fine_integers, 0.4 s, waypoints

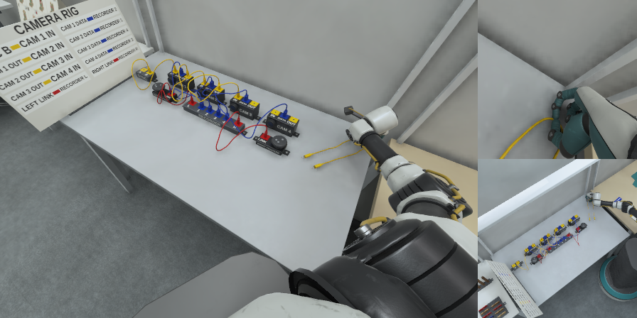R 339 -764 776, -4 -1 -100, 33 -95 0, 0, tips 20 38 106, 25 51 107, 6 43 68, -9 40 60, -21 40 55. Base. Head -29 50. Camera 87 -43 1402, 52 -31 -80, -48 -88 3
33850,-76429,77610,30907,5196,-599,0,2030,3768,10596,2465,5061,10734,627,4326,6794,-949,4002,6047,-2057,3991,5462,0,0,0,-4993,8669

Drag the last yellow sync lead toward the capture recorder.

33850,-76429,78210,30909,5198,-599,0,1910,4696,10148,2119,4416,10285,629,4328,6393,-1041,4088,5676,-2093,4072,5139,-31,-29,1,-4995,8668
